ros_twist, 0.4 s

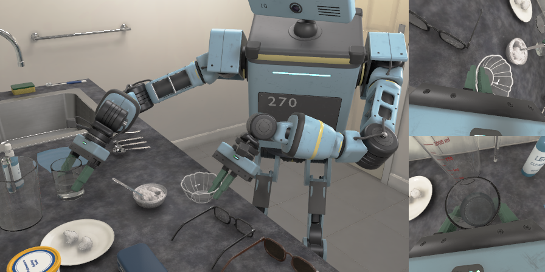R 572 -579 42, 61 -39 -69, -55 -84 -1, 75. L 532 -190 35, 43 -49 -76, -38 -86 34, 7. Camera 1431 -8 613, -89 -21 -41, -23 97 0

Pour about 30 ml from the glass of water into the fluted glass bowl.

right_twist: {linear: {x: 0.000, y: 0.000, z: 0.008}, angular: {x: 0.00, y: 0.00, z: 0.00}}
right_gripper: {position: 0.060}
left_twist: {linear: {x: 0.000, y: 0.000, z: 0.000}, angular: {x: 0.00, y: 0.00, z: 0.00}}
left_gripper: {position: 0.000}
